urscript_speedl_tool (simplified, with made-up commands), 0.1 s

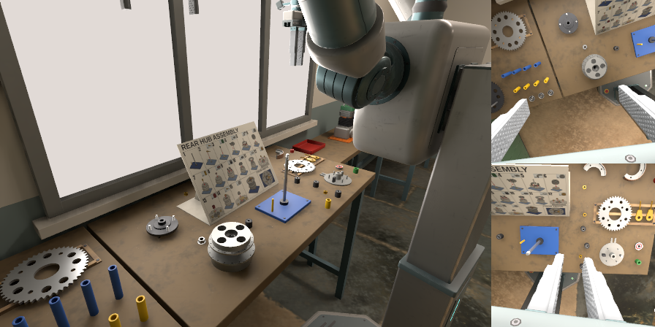R 191 59 1095, 1 100 0, 74 0 67, 28. L -164 -70 615, 0 100 0, 78 0 63, 128. Base. Camera 579, 0 40 92, 100 -1 0

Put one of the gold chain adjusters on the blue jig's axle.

right: speedl(in_tool([0.063, 0.154, 0.227, 0.04, 0.02, -0.11]), a=5)
right: rq_move(200)
left: speedl(in_tool([0.000, 0.000, 0.000, 0.00, 0.00, 0.00]), a=5)
left: rq_move(0)
set_base([0.000, 0.000, 0.00])
